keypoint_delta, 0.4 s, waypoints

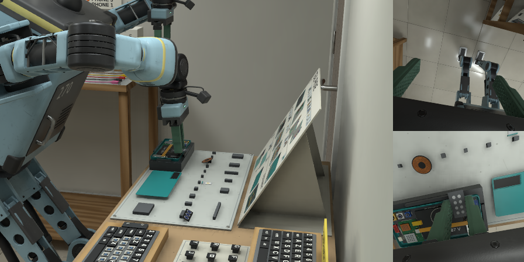R -38 494 1483, 11 99 -2, -17 0 -98, 21. L -102 300 1893, 0 100 0, -17 0 -99, 110. Base. Camera 1405, 0 29 96, 100 -1 0

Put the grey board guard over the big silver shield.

R492501589478502498479502508 L500500500 B500500500
